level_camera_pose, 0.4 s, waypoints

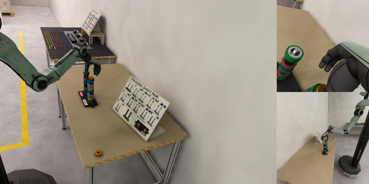R -266 707 1381, 0 100 0, 59 0 81, 67, tips 19 6 148, 30 91 150, 9 92 150, -13 48 80. Base. Camera 947, 7 51 86, 99 -13 0
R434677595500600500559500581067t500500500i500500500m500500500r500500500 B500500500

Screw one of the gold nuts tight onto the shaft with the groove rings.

R441676596500600500559500581046t506522500r500501499 B500500501
